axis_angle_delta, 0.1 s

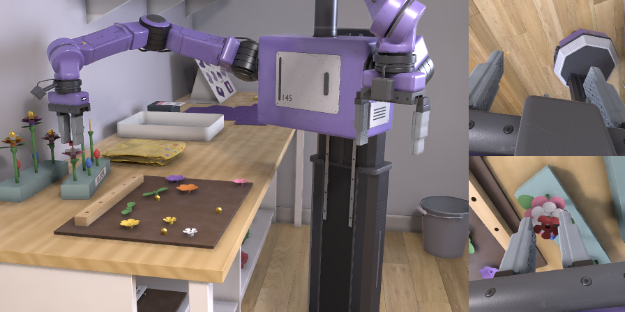R 573 -413 152, 0 0 -100, 28 -96 0, 28. L 456 402 254, 0 0 -100, 0 -100 0, 94. Base. Camera 1353 845 484, -72 -64 -26, -67 74 0

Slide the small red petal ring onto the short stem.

right position: -0.1 -0.1 -0.6; rotation: 0.11 -0.99 0.04 0.2; gripper: 2.7
left position: -0.1 0.0 0.0
base: 0.0 0.0 0.0
